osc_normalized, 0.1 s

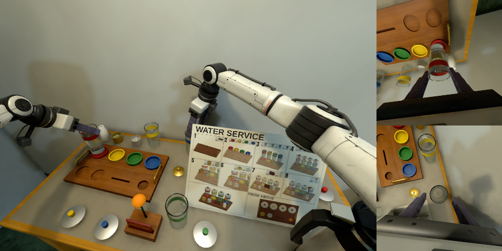R 666 -180 161, 20 17 -97, 66 -75 0, 84. L 753 258 165, 53 -33 -78, 52 86 -1, 67. Base. Head -14 38. Camera 155 -21 589, 77 -19 -61, -24 -97 0

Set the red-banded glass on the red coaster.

[0.000, 0.000, 0.000, 0.000, 0.000, 0.000, -0.32, 0.018, 0.001, -0.012, 0.005, 0.000, 0.022, 0.12, 0.000, 0.000, 0.000, 0.000, 0.000]
